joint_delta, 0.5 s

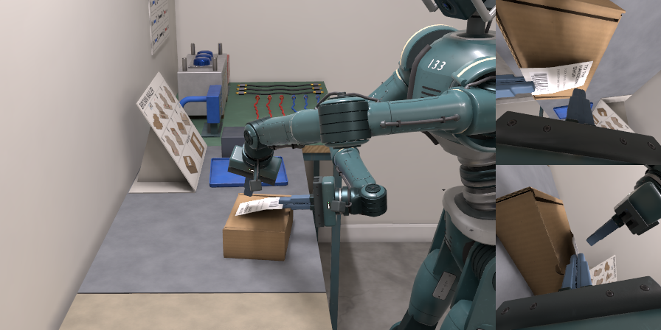R joints 49 13 -106 104 142 109 -166, 436 -20 98, 99 -14 -8, 8 -3 100, 0. L joints 92 23 -109 87 -78 39 -44, 518 -26 129, 15 -53 -84, 95 -14 26, 0. Torso joints 477. Base. Camera 486 1471 727, 2 -94 -34, -100 -2 -2

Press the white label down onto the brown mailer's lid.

R494502509490518478505501 L456486488465481471486500
